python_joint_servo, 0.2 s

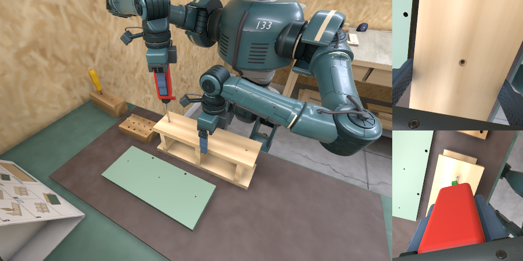R joints 110 31 -90 105 -71 96 125, 407 -94 1132, 0 -1 -100, -78 -63 1, 42. L joints 77 29 -80 114 -98 98 4, 377 65 984, 0 -1 -100, -98 -18 0, 100. Torso joints 435. Base. Camera 733 299 1429, -55 -46 -70, -63 78 -2
right.servo_j([1.922, 0.548, -1.576, 1.825, -1.235, 1.679, 2.179])
right.gripper.move(0.042)
left.servo_j([1.351, 0.498, -1.394, 1.985, -1.718, 1.707, 0.066])
left.gripper.move(0.100)
torso.move(0.435)
base.move(0.000, 0.000, 0.000)

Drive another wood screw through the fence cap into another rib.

right.servo_j([1.911, 0.551, -1.587, 1.830, -1.246, 1.664, 2.197])
right.gripper.move(0.032)
left.servo_j([1.352, 0.497, -1.393, 1.981, -1.717, 1.708, 0.064])
left.gripper.move(0.110)
